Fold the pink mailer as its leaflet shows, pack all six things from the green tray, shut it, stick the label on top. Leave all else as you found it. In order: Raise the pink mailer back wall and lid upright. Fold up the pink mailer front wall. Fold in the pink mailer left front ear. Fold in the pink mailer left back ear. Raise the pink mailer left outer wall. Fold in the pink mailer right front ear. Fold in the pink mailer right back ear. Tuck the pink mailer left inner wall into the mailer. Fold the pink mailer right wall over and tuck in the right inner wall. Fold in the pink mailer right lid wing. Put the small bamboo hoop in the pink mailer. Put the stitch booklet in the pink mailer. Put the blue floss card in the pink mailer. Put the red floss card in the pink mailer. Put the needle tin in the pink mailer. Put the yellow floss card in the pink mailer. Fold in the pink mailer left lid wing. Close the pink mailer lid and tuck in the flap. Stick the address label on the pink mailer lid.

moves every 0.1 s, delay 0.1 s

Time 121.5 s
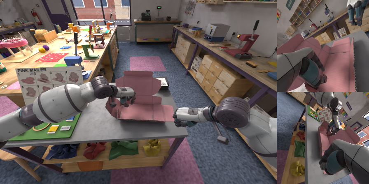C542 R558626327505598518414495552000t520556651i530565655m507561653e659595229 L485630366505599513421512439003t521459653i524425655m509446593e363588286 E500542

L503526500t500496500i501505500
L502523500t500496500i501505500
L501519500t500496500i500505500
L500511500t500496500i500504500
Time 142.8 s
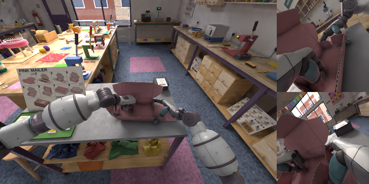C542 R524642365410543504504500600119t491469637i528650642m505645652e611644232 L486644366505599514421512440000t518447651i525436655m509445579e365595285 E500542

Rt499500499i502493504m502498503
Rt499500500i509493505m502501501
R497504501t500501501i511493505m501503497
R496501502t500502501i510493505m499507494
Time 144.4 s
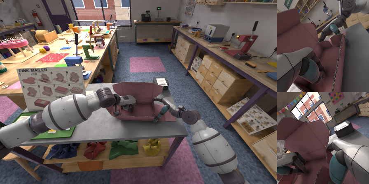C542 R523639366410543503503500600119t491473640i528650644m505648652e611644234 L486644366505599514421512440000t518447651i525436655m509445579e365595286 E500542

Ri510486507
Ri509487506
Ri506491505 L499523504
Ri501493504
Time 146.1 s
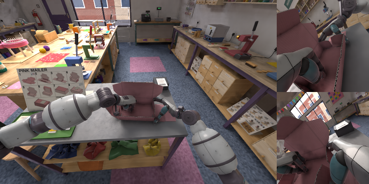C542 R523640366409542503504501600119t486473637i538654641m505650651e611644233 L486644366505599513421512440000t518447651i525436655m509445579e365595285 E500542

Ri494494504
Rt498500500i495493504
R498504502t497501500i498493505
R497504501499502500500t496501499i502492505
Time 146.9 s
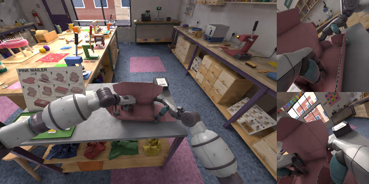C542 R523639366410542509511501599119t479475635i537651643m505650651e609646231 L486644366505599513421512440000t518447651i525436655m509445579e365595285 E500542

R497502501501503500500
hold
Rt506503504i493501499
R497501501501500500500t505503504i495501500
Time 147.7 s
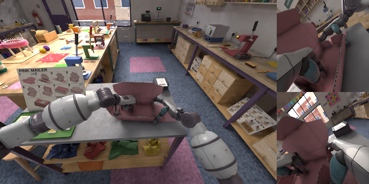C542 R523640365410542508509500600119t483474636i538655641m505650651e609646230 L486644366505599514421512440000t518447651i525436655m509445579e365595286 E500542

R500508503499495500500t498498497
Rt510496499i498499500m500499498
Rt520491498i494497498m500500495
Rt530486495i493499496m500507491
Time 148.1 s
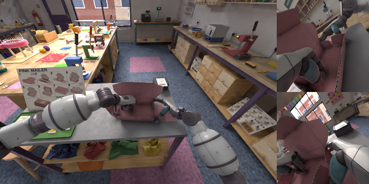C542 R524641366409542504505500600119t489468634i539655641m505650650e612644232 L486644366505599513421512440000t518447651i525436655m509445579e365595286 E500542

Rt524489496i493503488m500508490
Rt515494497i495509487m500507489
Rt507499500i497507493m500506490
Rt504500500m500503493
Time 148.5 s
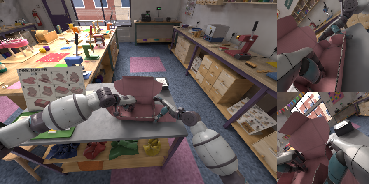C542 R523641365410542503504500600119t517456630i530658629m505658637e612644233 L486644366505599514421512440000t518447651i525436655m509445579e365595286 E500542

Rt503500500i500500501
Rt503500500
Rt503500500i500500501
R500502504t503500500i500500501
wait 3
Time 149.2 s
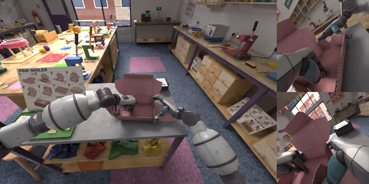C542 R523641365409542503503500600119t521455630i530660630m505660632e612644233 L486644366505599514421512440000t518447651i525436655m509445579e365595286 E500542

Rt501504503i500496504m500496504
Rt500507507i500492507m500492507
Rt500510510i500499500m500490509
R498504503t500512510m500489509
R497505504t501511508m500489509
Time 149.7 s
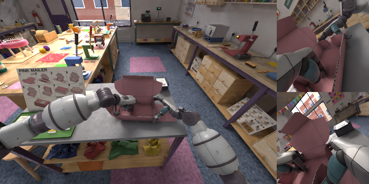C542 R523641365409542503503500600119t521459634i530656634m505653639e612644233 L486644366505599514421512440000t518447651i525436655m509445579e365595286 E500542

R497506504500500500500t501504503i500500501m500498501
R496506504t501503500i500497502m500501497
R496506503
Rt500504503i500496503m500499500
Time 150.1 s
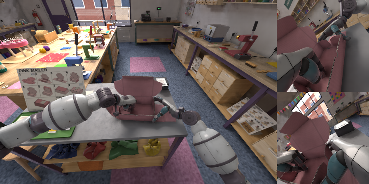C542 R523641365409542502502500600119t521463638i530657633m505648643e612644234 L486644366505599514421512440000t518447651i525436655m509445579e365595286 E500542

Ri500498502
Rt500504503
Rt500503502
hold
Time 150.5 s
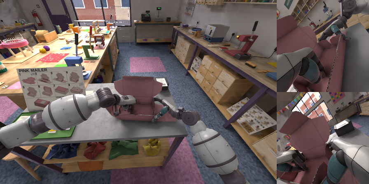C542 R523642365409542502502500600119t521464638i530655634m505648642e612644233 L486644366505599514421512440000t518447651i525436655m509445579e365595286 E500542

hold
R498504503
hold
R498504503
Rt500502501
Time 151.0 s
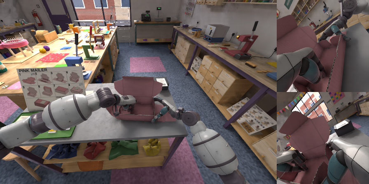C542 R523642365409542502502500600119t521464639i530655634m505648642e612644233 L486644366505599514421512440000t518447651i525436655m509445579e365595286 E500542

R498504503
hold
hold
R498502503
R497499502
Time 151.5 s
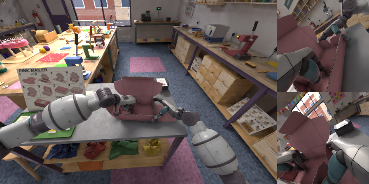C542 R523642365409542502502500600119t521465639i530655634m505648642e612644233 L486644366505599514421512440000t518447651i525436655m509445579e365595286 E500542

R496497502
R496497502t502501501
R496498503t504501501m501498501
R496499503t505501501i500499501
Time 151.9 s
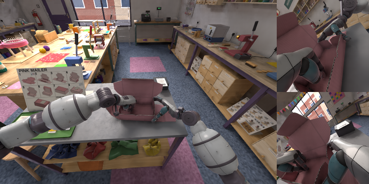C542 R522640364409542502502500600119t518465639i530654635m505648642e612644233 L486644366505599513421512440000t518447651i525436655m509445579e365595285 E500542

R498501503
R500501503t506503502i500498501m500497501
Ri500498501
Rt505504503i500498502
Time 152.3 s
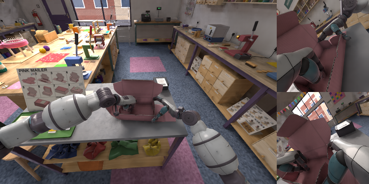C542 R522639364409542502502500600119t519465639i529654635m505648643e612644233 L486644366505599513421512440000t518447651i525436655m509445579e365595285 E500542

R499502503i500498501m500497501
Rt505504502i500497501m500496501
Rt503505503i500497502m500495502
Ri500498502
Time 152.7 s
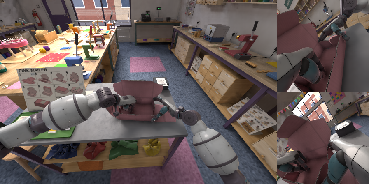C542 R522639364409542502502500600119t521467641i529651637m505647643e612644233 L486644366505599513421512440000t518447651i525436655m509445579e365595285 E500542

Rt503506503i500498501
Rt503505502i500497501m500495501
Rt502505502i500496502m500494502
Rt501506503i500496503m500492503
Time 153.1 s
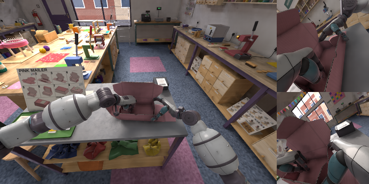C542 R522639364409542502502500600119t522472643i529648639m505645644e612644233 L486644366505599514421512440000t518447651i525436655m509445579e365595285 E500542

Rt500506503i500495503
Rt501507503i500495503m501491503
Rt501507502i501494503m501491503 L500521504i506532484
Rt501508503i501494504m501490504 L499513504t506485494i504519491m500500503
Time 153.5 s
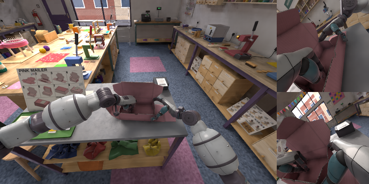C542 R522639365409542503503500600119t522475645i529645641m505644645e612644233 L486644366505599513421512440000t518447651i525436655m509445579e365595285 E500542

Rt500509503i500492504m500489504 L499503503t504509500i499494499m500502508
Rt500510504i500492504 L500492503t504525503i497475500m500501509
Rt499512504i499491504m500489503 L499480502t503527503i497477501m500500508
Rt499514505i499491504 L496463499i497480500m500500503
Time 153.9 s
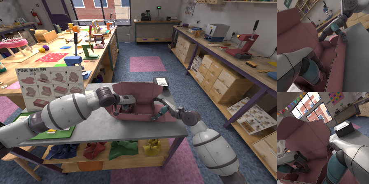C542 R522639364409542504504499600119t523475644i530642643m506641647e612644231 L486643365505599513421511439000t521456652i524428654m509446586e365594284 E500542

Rt499515505i499491504m500489503 L492453494m500500503e489476503
Rt500516505i499490504 L485452486m500500503
Rt500517505i499489504m500488503 L479459479499502500500i500499500
Rt500518506i499489505 L473467481499507501500
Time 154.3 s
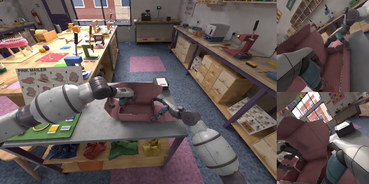C542 R522639364409542503503499600119t522476645i530641644m506640648e612644231 L483625363505599514421512440027t522475654i522409654m509446591e360586285 E500542

L471473489500512502500
Rt500519506i499487505m500487503 L469478498500516502500
L467482503499519503500
Rt499521506i499485505 L463486507499520503500
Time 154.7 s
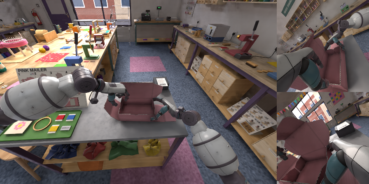C542 R522639364409542503503499600119t522476645i530641644m506640648e612644232 L471613358505599514413511452028t522475654i522408655m509446592e351576278 E500542

L459491509500520502500
Rt499523507i499485505m499486503 L455496511500519502500
L454499513500519502500
L455502513500520502500e497495498
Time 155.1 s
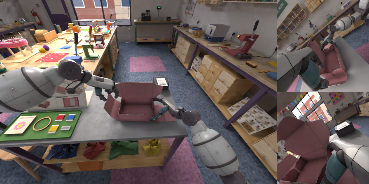C542 R522639364409542503503499600119t522476645i531641644m507640648e612644231 L455608361505599514403508478028t522475654i522408655m509446592e347570274 E500542

L459505513500519502500e500497501
L468517513500514502500e502502503
L479528513500508501500
L489539511
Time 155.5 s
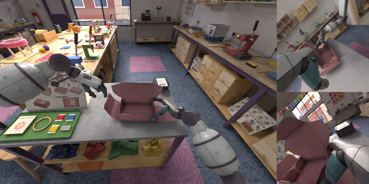C542 R522639364409542503503499600119t521476645i530640644m506640649e612644231 L438609366507599514400506503028t522475654i522408655m509446592e346569273 E500542

Rt501522506i498485505 L495537510500501501500
L499526506
L500510503
hold
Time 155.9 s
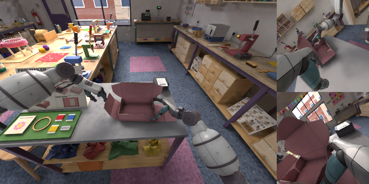C542 R522639364409542503503499600119t522476645i531640644m507640649e612644231 L435623369506599513400506506028t522475654i522408655m509446592e348574274 E500542

hold
L514496495
L528490492
L537487492498500500500e509499515
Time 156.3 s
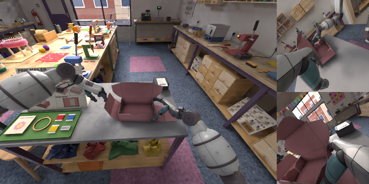C542 R522639364409542503503499600119t523476645i531640644m506640649e612644231 L437623369506599513400505506028t522475654i522409655m509446592e348574274 E500542

Rt499521506i498484506 L538489494494499500500e513499520
L540491496490499500500i499495500
L537494500489499500500
L527499501494499493500
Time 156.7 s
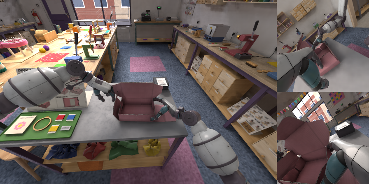C542 R522639364409542503503499600119t522476645i530641644m506640649e612644232 L452618366506600506400506504027t522475654i522410654m509446592e354575283 E500542

L516505500500499486500
L507508498503499482500i500499501
Rt499521506i499483505m500487502 L506509498504499481500
L508510500504498482500i500498501
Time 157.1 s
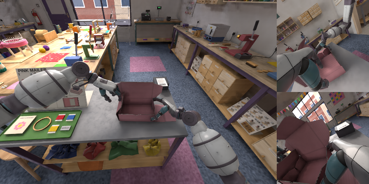C542 R522639364409542503503499600119t522476645i530641644m506640649e612644231 L462618366521598502402521503027t522475654i522410654m509446592e356580283 E500542

L509511500504498482500e497521480
L508511500505498485500i499497500
L506511499505497488500i499496500
L506510499504497489500
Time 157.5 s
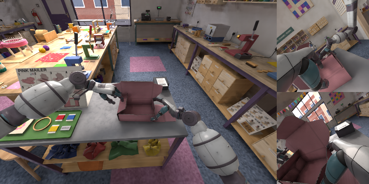C542 R522639364409542503503499600119t522476645i531640644m507640649e612644231 L466622366543590508410543503027t522475654i522410655m509446592e355589275 E500542

L506510499504497490500
L506509500504498494500
Rt500520506i498483506 L505508499504498499500
L505508499504497501500
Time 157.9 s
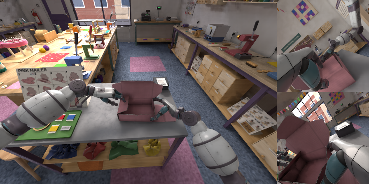C542 R522639364409542503503499600119t522476645i531640644m507640649e612644231 L469625366554583515416554502028t522475654i522408655m509446592e356596270 E500542

L505508499504497502500
L505509499504498507500
L505508499504498512500
L506507500503499514500t500500499
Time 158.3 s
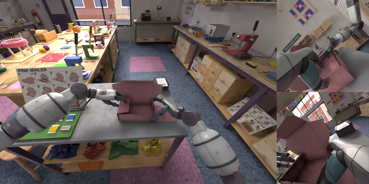C542 R522639364409542503503499600119t522476645i531640645m507640649e612644231 L471628365550584521414551503029t522475654i521407655m509446592e355595269 E500542

L506507500502500515500i500501500e499481516
L505508500501500516500
Ri498481506m499487502 L505507500500500517500i500502500
L505507500500500517500t500497500i501505499
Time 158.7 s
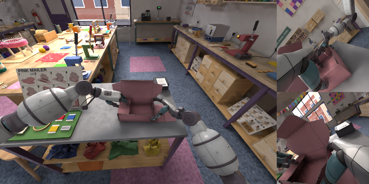C542 R522639364409542503503499600119t522476645i531640645m507640649e612644231 L472631365532592525405532503029t522476653i521406655m509446592e354588275 E500542

L504506501501500518500t500494500i501507499m500500497
L503507501500500517500m500500496
L503505501500500515500m500500496
L502503501500500510500m500500496
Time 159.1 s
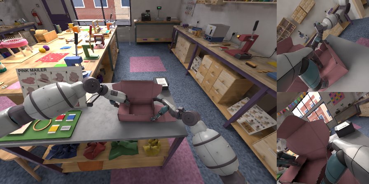C542 R522639364409542503503499600119t522475645i531640644m507640649e612644232 L473633365509596525400509503025t521473653i522408654m509446590e358584283 E500542

Lm500500496
Lt500498500m500500496
Lt500499500i500501500
L500502500500500501500t500501500m500500499
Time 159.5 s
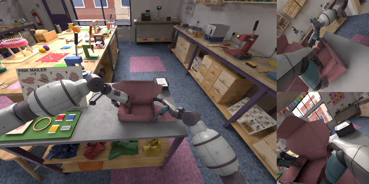C542 R522639364409542503503499600119t522475645i531640644m507640649e612644231 L473633365501597525400500503025t522473653i522410654m509446585e360583286 E500542

L500503500500500506500i500499500m500500502
L501505500500501511500t500501500m500500503
L502506501500501514500t500502500m500499508
L502507501500500515500m500500507e514492521
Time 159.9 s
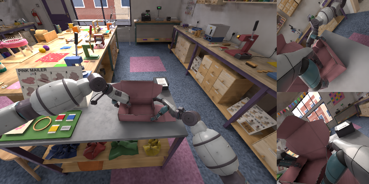C542 R522639364409542503503499600119t522475645i530640644m507640649e612644232 L473634365494596526400493503026t521474653i522408654m509446586e361582289 E500542

R500500501500500500500 L499499501500500496500e497501495
Li500501501
R499500500
hold
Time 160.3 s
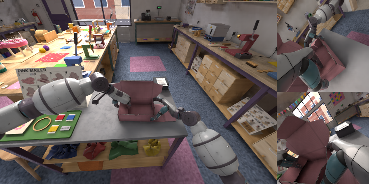C542 R522639364409542504503498600119t523475645i530640644m506639649e611644231 L473634365492596526400491503028t521476653i522408655m509446592e362582289 E500542

hold
L503502500500500507500i500500499
L502505500501500513500
L503506500501500516500
